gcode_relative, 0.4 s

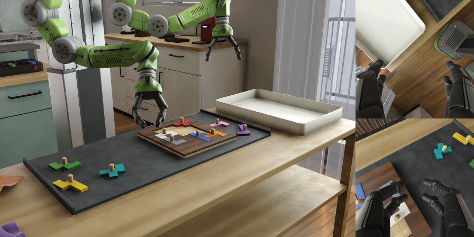R 466 -214 96, 39 -43 -81, -74 -67 1, 32, tips 18 -24 146, 18 24 147, -18 24 146, -18 -24 147. L 400 408 216, 9 -8 -99, -85 -52 -4, 126, tips 18 74 147, 18 -74 147, -18 -74 147, -18 74 147. Base. Camera 1186 -1064 484, -55 77 -32, 82 58 -2

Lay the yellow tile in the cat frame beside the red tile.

T1 G91 G1 X30.6 Y-86.6 Z-0.5 A0.2 B0.2 C-1.7 S32.4
T2 G91 G1 X0.0 Y-0.5 Z0.2
